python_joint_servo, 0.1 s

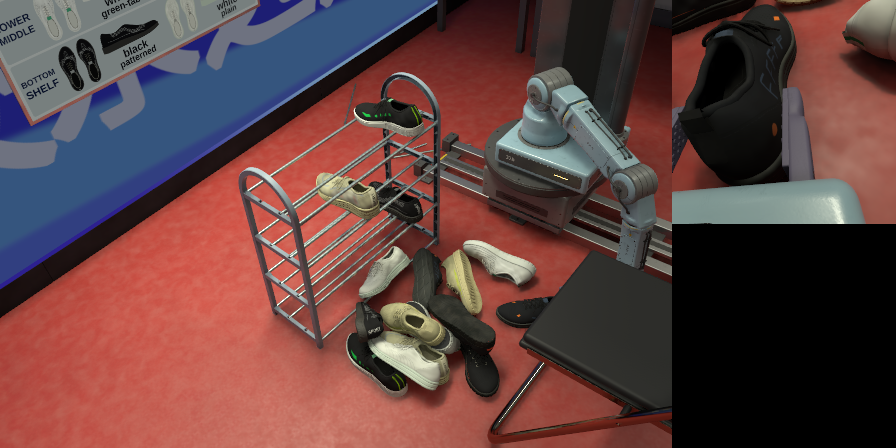R joints -66 101 -1 74 -99 99 -37, 392 285 59, 70 -69 -15, -70 -71 1, 72. Torso joints 8. Base. Camera 1731 731 1593, -50 -54 -67, -66 74 -10
arm.servo_j([-1.146, 1.758, -0.019, 1.283, -1.728, 1.726, -0.641])
arm.gripper.move(0.072)
torso.move(0.008)
base.move(0.000, 0.000, 0.000)

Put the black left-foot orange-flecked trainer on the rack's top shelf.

arm.servo_j([-1.125, 1.784, -0.030, 1.262, -1.737, 1.705, -0.630])
